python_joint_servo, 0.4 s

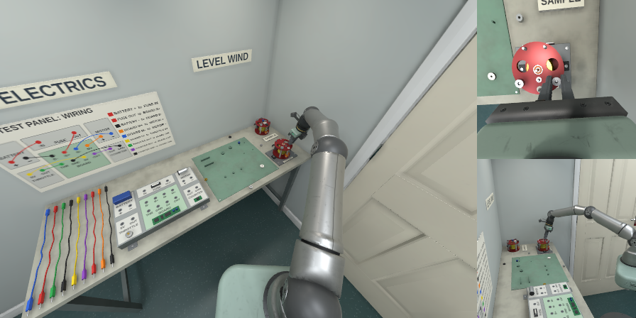R joints 19 65 14 43 0 63 -51, 780 -141 102, 22 16 -96, 59 -81 0, 16. Torso joints 530. Head 2 45. Camera 13 153 719, 70 3 -71, 4 -100 0
arm.servo_j([0.338, 1.134, 0.246, 0.745, -0.007, 1.099, -0.883])
arm.gripper.move(0.016)
torso.move(0.530)
head.move(0.039, 0.792)

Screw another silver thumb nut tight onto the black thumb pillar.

arm.servo_j([0.177, 1.032, -0.028, 0.926, 0.036, 0.905, -0.028])
arm.gripper.move(0.000)
